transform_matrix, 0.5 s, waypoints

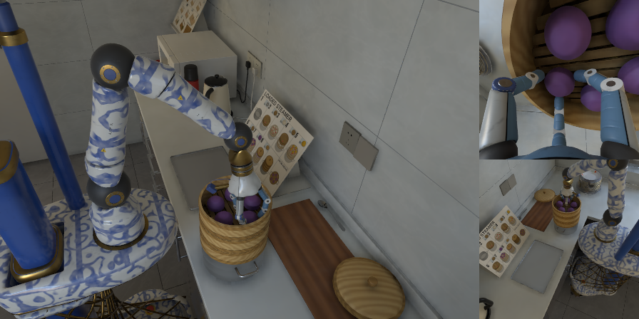R 409 -145 242, 7 -22 -97, 67 73 -12, 53, tips 0 -35 147, 30 18 147, -29 17 146. Base. Camera 121 -741 968, 31 72 -62, 93 -37 3
matrix: -0.737 0.672 0.068 0.409 0.647 0.731 -0.217 -0.145 -0.196 -0.116 -0.974 0.242; gripper: 0.053; thumb: 0.000 -0.035 0.147; index: 0.030 0.018 0.147; middle: -0.029 0.017 0.146
base: 0.000 0.000 0.000

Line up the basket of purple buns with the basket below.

matrix: -0.737 0.672 0.068 0.407 0.647 0.731 -0.217 -0.145 -0.196 -0.116 -0.974 0.242; gripper: 0.055; index: 0.031 0.018 0.147; middle: -0.031 0.018 0.146
